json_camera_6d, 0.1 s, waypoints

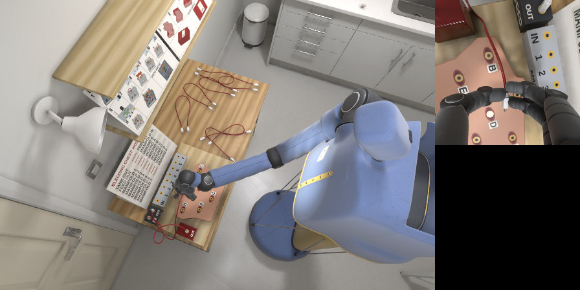R -182 259 1540, -14 41 90, -76 -63 16, 0, tips 0 -14 158, 15 6 159, -15 12 160. Base. Camera 2438, 0 -38 -93
{"arm": {"position": [-0.182, 0.259, 1.540], "rotation": [-0.630, 0.664, -0.402, -0.763, -0.626, 0.161], "gripper": 0.000, "thumb": [0.000, -0.014, 0.158], "index": [0.015, 0.006, 0.159], "middle": [-0.015, 0.012, 0.160]}, "base": [0.000, 0.000, 0.000]}

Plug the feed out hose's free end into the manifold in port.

{"arm": {"position": [-0.177, 0.267, 1.464], "rotation": [-0.669, 0.399, -0.627, -0.563, -0.823, 0.076], "gripper": 0.000, "thumb": [0.000, -0.003, 0.153], "index": [0.015, -0.003, 0.156], "middle": [-0.015, 0.001, 0.155]}, "base": [0.000, 0.000, 0.000]}
